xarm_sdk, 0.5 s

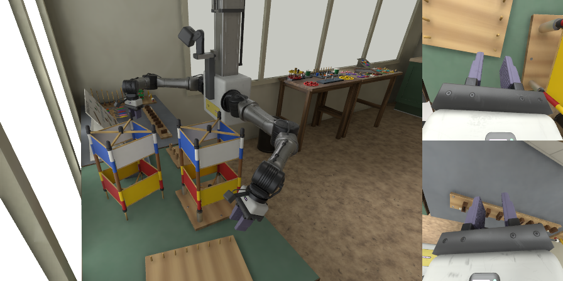R 539 -103 137, 0 0 -100, 57 -82 0, 32. L 373 819 104, 47 -6 -88, -13 -99 0, 32. Camera 658 1256 676, -35 -80 -48, -91 41 -1
right.set_servo_cartesian([539.5, -102.8, 137.1, 179.9, -0.1, 34.7])
right.set_gripper_position(293)
left.set_servo_cartesian([373.3, 818.5, 104.0, -179.9, -28.2, -7.3])
left.set_gripper_position(292)

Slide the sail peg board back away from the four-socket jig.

right.set_servo_cartesian([539.2, -102.9, 137.6, 179.9, -0.1, 34.6])
left.set_servo_cartesian([296.0, 846.9, 164.9, -180.0, -28.2, -7.4])
